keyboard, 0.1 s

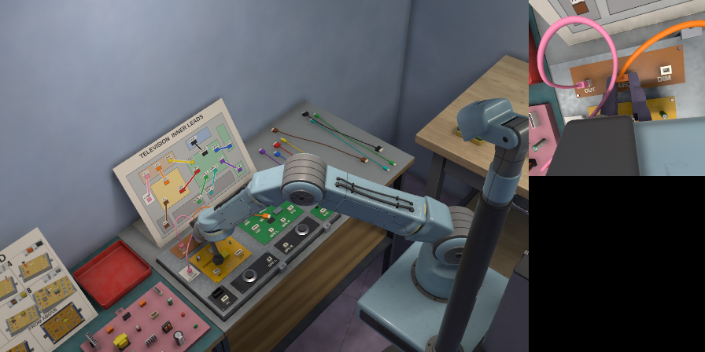R -294 1288 1035, -45 78 44, 70 0 71, 15. Base. Camera 1343, -5 71 70, 100 7 0

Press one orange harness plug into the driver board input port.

> f1 x15
